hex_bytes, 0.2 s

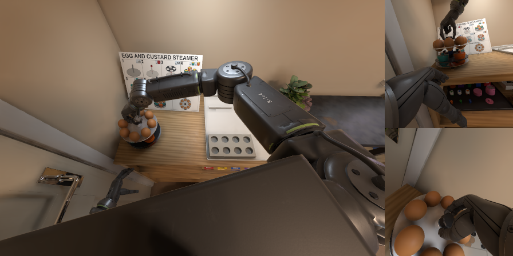R -259 495 322, 3 100 0, -98 3 17, 30, tips 13 18 104, 21 61 106, 4 62 106, -8 34 49, -18 34 44. L -264 622 83, 48 78 41, 33 27 -90, 81, tips 13 10 103, 18 -89 104, 3 -90 105, -11 -90 102, -24 -88 86. Base. Head -15 60. Camera 631, 0 87 50, 100 0 0

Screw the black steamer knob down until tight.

7EF7FF7FA7F87DD31D8F280080080080081E7F380D8267F6800800800800800800800800800800800800000800800800800800800800800800800800800800800800800800800800800
